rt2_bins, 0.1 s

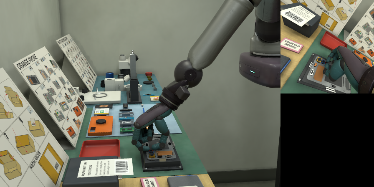R 525 327 24, -2 13 -99, 100 -6 -3, 0, tips 18 35 106, 19 55 108, 6 45 65, -10 43 57, -21 41 52. Base. Camera 589 1148 406, -5 -97 -25, -100 6 -2

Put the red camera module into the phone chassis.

0 128 128 128 128 128 128 254 128 126 128 128 130 128 128 128 128 128 128 128 128 128 128 128 128 128
